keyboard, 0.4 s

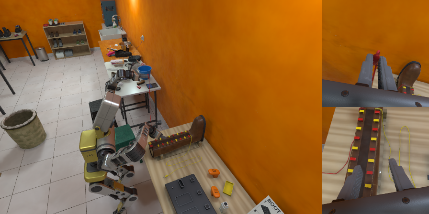R -3 1009 939, 57 75 33, 59 -11 -80, 48. L -126 678 1282, 84 33 43, 46 1 -89, 11. Base. Camera 1286, -1 61 79, 100 1 0

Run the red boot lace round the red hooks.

R> d26 f17 w52 k3 q8 l5 L> a24 r87 w28 i7 q3 l14 x10
